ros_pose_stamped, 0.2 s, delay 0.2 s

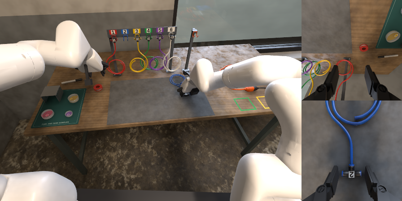R 676 -198 28, 32 9 -94, 27 -96 0, 54. L 590 278 236, 41 0 -91, -9 99 -4, 54. Camera -22 2 704, 68 2 -73, 3 -100 0
right_pose: {position: {x: 0.6756, y: -0.1975, z: 0.0280}, orientation: {x: -0.977, y: -0.133, z: -0.167, w: 0.025}}
right_gripper: {position: 0.0542}
left_pose: {position: {x: 0.5904, y: 0.2785, z: 0.2359}, orientation: {x: -0.051, y: 0.977, z: -0.010, w: 0.208}}
left_gripper: {position: 0.0543}

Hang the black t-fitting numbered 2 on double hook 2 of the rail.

right_pose: {position: {x: 0.6760, y: -0.1978, z: 0.0276}, orientation: {x: -0.977, y: -0.130, z: -0.166, w: 0.024}}
right_gripper: {position: 0.0306}
left_pose: {position: {x: 0.5904, y: 0.2783, z: 0.2359}, orientation: {x: -0.050, y: 0.977, z: -0.010, w: 0.207}}
